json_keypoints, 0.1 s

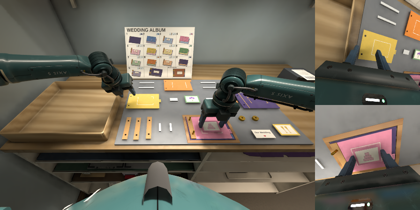R 420 -219 32, 0 0 -100, 2 -100 0, 74. L 562 141 79, 42 -18 -89, 0 -98 20, 50. Base. Head 0 44. Camera 111 0 439, 72 0 -69, 0 -100 0
{"right": {"points": [419.3, -219.4, 152.0, 419.0, -172.4, 32.0, 420.5, -266.3, 32.1]}, "left": {"points": [510.8, 162.0, 185.1, 561.8, 106.4, 85.5, 561.5, 175.1, 71.6]}, "base": [0.0, 0.0, 0.000], "head": [0.001, 0.766]}

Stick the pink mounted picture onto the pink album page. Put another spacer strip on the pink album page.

{"right": {"points": [419.1, -219.4, 150.0, 418.9, -167.4, 30.0, 420.6, -271.4, 30.0]}, "left": {"points": [510.8, 161.9, 185.0, 561.8, 106.3, 85.3, 561.5, 175.0, 71.5]}, "base": [0.0, -0.2, 0.000], "head": [-0.002, 0.767]}
